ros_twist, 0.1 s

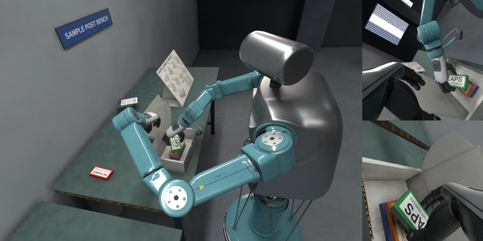R 504 6 883, 12 -23 -96, 87 49 -1, 49, tips 16 16 124, 21 80 125, 4 80 125. L 540 138 1057, 23 -21 -95, 15 97 -18, 69, tips 15 -5 125, 21 -89 126, 4 -88 125. Base. Camera 164 693 1604, 31 -73 -61, -94 -32 -10

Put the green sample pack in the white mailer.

right_twist: {linear: {x: -0.006, y: -0.002, z: -0.074}, angular: {x: 0.00, y: 0.00, z: 0.00}}
right_gripper: {position: 0.035}
right_thumb: {thumb_x: 0.000, thumb_y: 0.000, thumb_z: 0.000}
right_index: {index_x: 0.000, index_y: 0.000, index_z: 0.000}
right_middle: {middle_x: 0.000, middle_y: 0.000, middle_z: 0.000}
left_twist: {linear: {x: 0.000, y: 0.000, z: 0.000}, angular: {x: 0.00, y: 0.00, z: 0.00}}
left_gripper: {position: 0.069}
left_thumb: {thumb_x: 0.000, thumb_y: 0.000, thumb_z: 0.000}
left_index: {index_x: 0.000, index_y: 0.000, index_z: 0.000}
left_middle: {middle_x: 0.000, middle_y: 0.000, middle_z: 0.000}
cmd_vel: {linear: {x: 0.000, y: 0.000}, angular: {z: 0.00}}
